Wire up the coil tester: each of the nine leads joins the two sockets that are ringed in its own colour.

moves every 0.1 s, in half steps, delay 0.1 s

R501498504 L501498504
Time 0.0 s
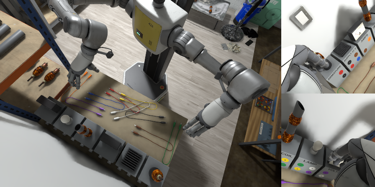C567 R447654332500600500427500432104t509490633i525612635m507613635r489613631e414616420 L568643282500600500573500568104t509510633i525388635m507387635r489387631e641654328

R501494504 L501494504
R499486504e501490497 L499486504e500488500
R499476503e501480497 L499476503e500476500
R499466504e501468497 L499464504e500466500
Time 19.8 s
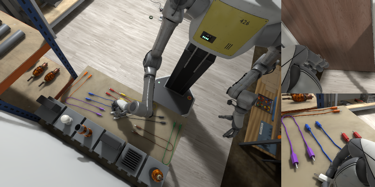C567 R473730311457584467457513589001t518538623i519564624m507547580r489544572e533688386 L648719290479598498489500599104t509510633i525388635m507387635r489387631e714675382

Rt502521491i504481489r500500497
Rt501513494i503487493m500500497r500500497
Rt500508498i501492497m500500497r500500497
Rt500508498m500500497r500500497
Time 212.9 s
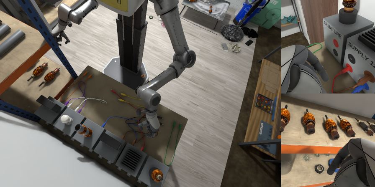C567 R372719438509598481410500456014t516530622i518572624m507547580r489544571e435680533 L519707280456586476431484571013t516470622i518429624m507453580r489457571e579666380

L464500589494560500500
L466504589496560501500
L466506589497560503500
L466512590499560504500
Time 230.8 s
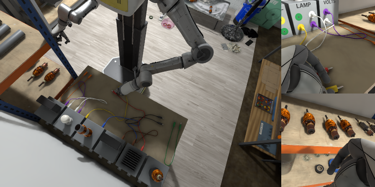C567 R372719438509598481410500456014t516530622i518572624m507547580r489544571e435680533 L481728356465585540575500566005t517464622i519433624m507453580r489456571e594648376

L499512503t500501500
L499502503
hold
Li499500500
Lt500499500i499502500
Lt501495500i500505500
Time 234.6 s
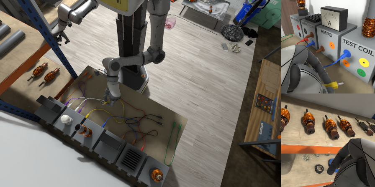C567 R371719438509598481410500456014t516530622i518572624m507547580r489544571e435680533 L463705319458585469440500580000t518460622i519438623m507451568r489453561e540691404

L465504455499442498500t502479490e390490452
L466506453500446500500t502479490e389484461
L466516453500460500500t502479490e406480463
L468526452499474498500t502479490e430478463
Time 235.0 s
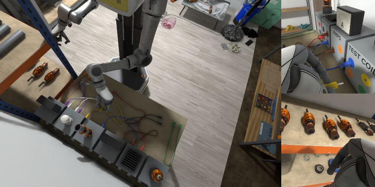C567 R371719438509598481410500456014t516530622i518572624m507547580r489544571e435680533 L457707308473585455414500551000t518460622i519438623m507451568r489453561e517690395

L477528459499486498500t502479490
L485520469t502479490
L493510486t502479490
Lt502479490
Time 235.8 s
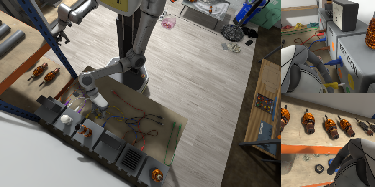C567 R371719438509598481410500456014t516530622i518572624m507547580r489544571e436680533 L452712300478585453410501543000t518460622i521438623m507451567r489453560e506686389

hold
L504498501
hold
hold
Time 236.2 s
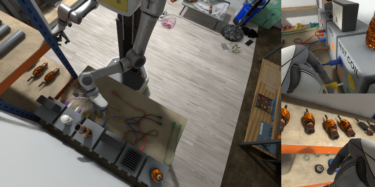C567 R371719438509598481410500456014t516530622i518572624m507547580r489544571e435680533 L452712300478585453410501543000t518460622i519438624m507451567r489453560e506686389

hold
L499498496502502499500
L497496492504504499500
L497496491506504500500
L495496491506504500500
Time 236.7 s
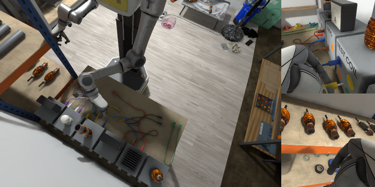C567 R371719438509598481410500456014t516530622i518572624m507547580r489544571e435680533 L452712299478586454410501544000t518460622i519438624m507451567r489453560e506686388

L495496493
L498498494
L499498496
L499498496
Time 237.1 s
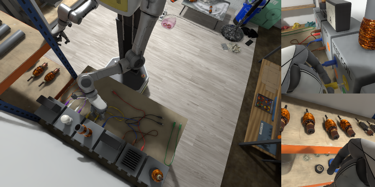C567 R371719438509598481410500456014t516530622i518572624m507547580r489544571e435680533 L451712298477587457411500546000t518460622i519438624m507451567r489453560e505685386

L498498494
L498498494
hold
hold
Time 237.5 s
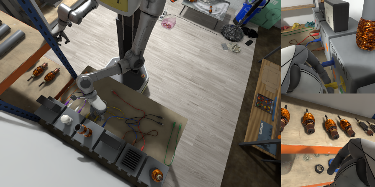C567 R371719438509598481410500456014t516530622i518572624m507547580r489544571e435680533 L450712297477587457411500546000t518460622i519438624m507451567r489453560e504684386

hold
hold
hold
hold
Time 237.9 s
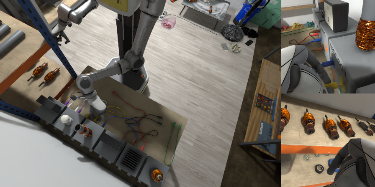C567 R371719438509598481410500456014t516530622i518572624m507547580r489544571e435680533 L450712296477587457411499546000t518460622i519438624m507451567r489453560e504684385

hold
L499498498
L498498494t501488495i502512494m500500501r500500501
L497498491t502487495
L497500491t502485494i503514492
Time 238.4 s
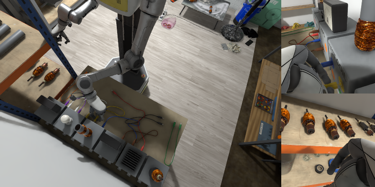C567 R371719438509598481410500456014t516530622i518572624m507547580r489544571e435680533 L450712296477587457411499546000t518460622i519438624m507451567r489453560e504684385

L494500489t502482493i503517491
L494498489t503479491i504519489
L493498486t503477489i502521487
L491500482t504474486i500524484
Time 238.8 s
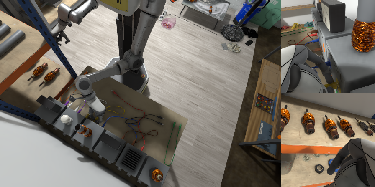C567 R372719438509598481410500456014t516530622i518572624m507547580r489544571e435680533 L449712294477587457411499546000t518460622i523438623m507451568r489453560e503683384

Lt504471484i504526482
Lt504471484i505525483
L500500494t505471484
Lt504471484
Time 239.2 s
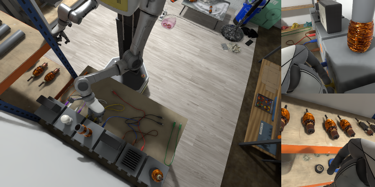C567 R371719438509598481410500456014t516530622i518572624m507547580r489544571e435680533 L448712293477587457411499546000t518460622i519439623m507451568r489453561e501682383

Lt504471484
Lt504471484
Lt503478489i504520488
L501498497t501492497i501507497
L502498499t500501500i500499500
hold
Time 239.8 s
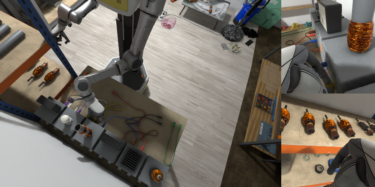C567 R371719438509598481410500456014t516530622i518572624m507547580r489544571e435680533 L448712293477587457411499546000t518460622i519438623m507451568r489453561e501682383

L503500503t500501500i500499500
L509502514t500501500i500499500
L515504524t500503500i500497500
L520506531t499504500i499496500e524514519
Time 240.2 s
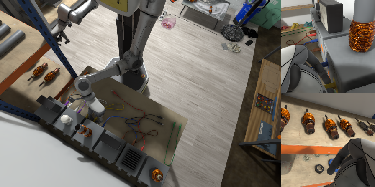C567 R371719438509598481410500456014t516530622i518572624m507547580r489544571e435680533 L449712294477587457411499546002t518462622i519436623m507451568r489453561e502683383

L519504529t499504500
L513502519m500501504r500501503
Lt500501500m500502507r500501506
Lm500502508r500501506
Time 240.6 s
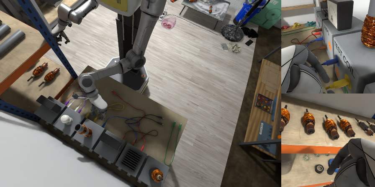C567 R372719438509598481410500456014t516530622i518572624m507547580r489544571e436680533 L452713299477587457411499546008t517466622i518433623m507452570r489454562e506685387

Lm500501507r500501506
Lt500499500m500500506r500502506
Lt501496500i501504500
hold
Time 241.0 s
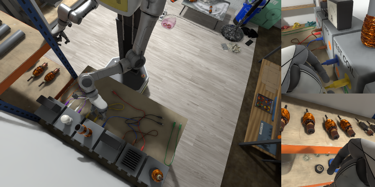C567 R371719438509598481410500456014t516530622i518572624m507547580r489544571e435680533 L451713299477587457411499546007t517466622i518432623m507454579r489456570e506685387

Lt501496500
Lt501496500i500504500
Lt501496500i500504500
Lt501496500
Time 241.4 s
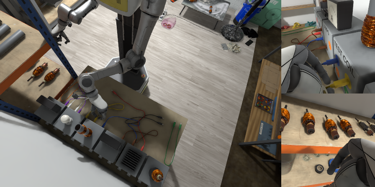C567 R371719438509598481410500456014t516530622i518572624m507547580r489544571e435680533 L451713299477587457411499546000t518461622i519437623m507453580r489456572e506685387

Lt500496500i500504500
Lt500501500i500504500
Lt500499500i499500500
Lt501488495i502510494m500500498r500500498
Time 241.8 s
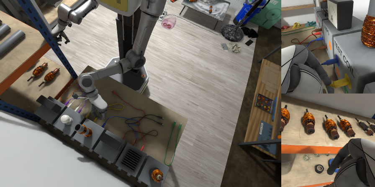C567 R371719438509598481410500456014t516530622i518572624m507547580r489544571e435680533 L451713299477587457411499546000t518459622i519440624m507453580r489456572e506685387

Lt503476489i505520487m500500497r500500497
Lt504469483i506527480m500500496r500500497
Lt504469482i507528479m500500496r500500497
L500498500t504470482r500500497
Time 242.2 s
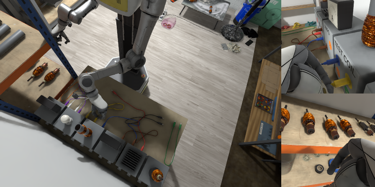C567 R371719438509598481410500456014t516530622i518572624m507547580r489544571e435680533 L452713299477587457411499546000t519456621i520442622m507453577r489456569e506685387

Lt503473485i505525483m500500497r500500497
Lt503476488i505522486m500500497r500500497
Lt502480490i504519488m500500497r500499497
L499498496t501483492i503516491m500499497
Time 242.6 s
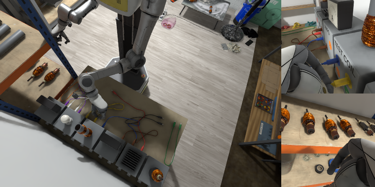C567 R371719438509598481410500456014t516530622i518572624m507547580r489544571e435680533 L452713299477587457411500546000t519456622i519442623m507453573r489456565e506685387

L497500492t501484493i503515492m500499499r500499499
L495500487t502483492i503516491
L494500483t502482492m500500501
L491500482t502481491i504518490
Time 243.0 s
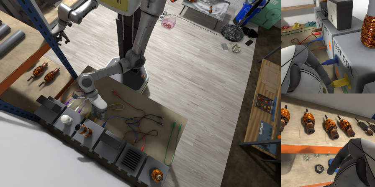C567 R372719438509598481410500456014t516530622i518572624m507547580r489544571e435680533 L451713299478587457411500546000t518457622i520441623m507452571r489455563e505685387

L489500481t502480491i503518489
Lt502479491i504519489
Lt502479490
Lt502478490i504520488
Lt502477489
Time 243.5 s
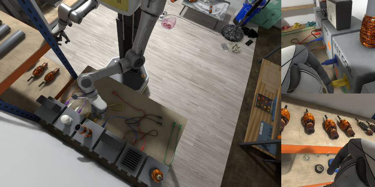C567 R372719438509598481410500456014t516530622i518572624m507547580r489544571e435680533 L451713298478587457411500545000t518457621i519441622m507452572r489455563e505684386

Lt502477490
L497498491t501485493i503513492m500500502r500500502
L499500498t499501499i500499499m500502504r500501505
L499500498t498511501i499489501m499502505r500501506
L500500500t498513501i498487501m499502505r500501506
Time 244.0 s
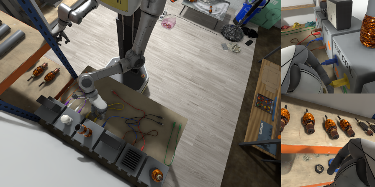C567 R371719438509598481410500456014t516530622i518572624m507547580r489544571e435680533 L451713298477587457411499546000t518458621i519440622m507454574r489456567e505685387

Lt498513501i498487501m500500502
Lt499506500i499495500m500500502
L503496503t500501500i500500501m500498503
L503494503i500502500
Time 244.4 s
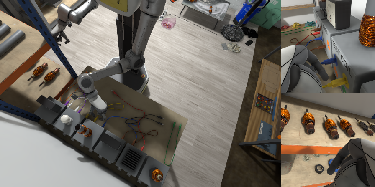C567 R371719438509598481410500456014t516530622i518572624m507547580r489544571e435680533 L451713298477587457411499546014t516471622i518427623m507454578r489457571e505685387

L506482506
L510468516
L519452529
L525442540500502500500e522510514
